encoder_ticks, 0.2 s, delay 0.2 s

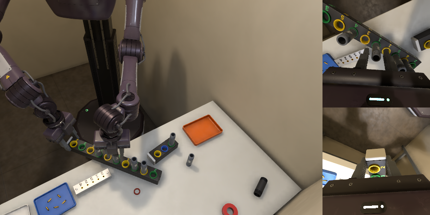R joints 63 14 -81 61 -65 -17 58, 550 -1 31, 8 23 -97, -94 34 0, 45. L joints 39 -3 6 58 -42 -99 45, 624 184 92, 0 0 -100, -10 99 0, 34. Torso joints 816. Camera 1006 301 820, -64 5 -77, -1 100 7
2760,2202,1130,2742,1307,1852,2705,45,2497,2018,2119,2705,1565,921,2560,34,816

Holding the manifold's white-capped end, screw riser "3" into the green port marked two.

2761,2200,1130,2739,1305,1853,2705,35,2518,2024,2143,2780,1765,835,2778,34,816
